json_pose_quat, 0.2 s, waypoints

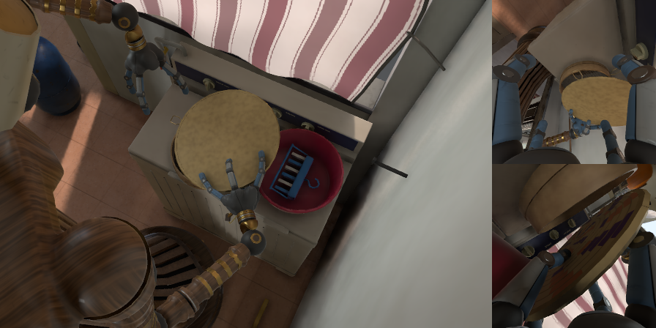R 490 32 149, 36 93 -9, -19 17 97, 29, tips 0 -22 184, 110 5 178, 0 27 179, -110 5 178. L 428 386 244, -3 -39 -92, 75 60 -28, 188, tips 0 104 179, 104 0 179, 0 -104 179, -104 0 179. Camera 203 -456 1532, 22 31 -92, 81 -59 0
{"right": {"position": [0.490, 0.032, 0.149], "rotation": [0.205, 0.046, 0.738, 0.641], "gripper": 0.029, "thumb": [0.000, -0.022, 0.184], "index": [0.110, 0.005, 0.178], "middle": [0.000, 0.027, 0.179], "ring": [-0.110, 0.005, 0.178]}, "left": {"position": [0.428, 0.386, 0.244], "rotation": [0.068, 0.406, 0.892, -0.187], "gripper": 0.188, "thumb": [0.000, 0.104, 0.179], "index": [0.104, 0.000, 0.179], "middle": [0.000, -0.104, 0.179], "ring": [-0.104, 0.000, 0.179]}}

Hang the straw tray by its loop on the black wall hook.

{"right": {"position": [0.484, 0.020, 0.173], "rotation": [0.206, 0.045, 0.735, 0.644], "gripper": 0.014, "thumb": [0.000, 0.011, 0.165], "index": [0.110, -0.008, 0.179], "ring": [-0.110, -0.008, 0.179]}}
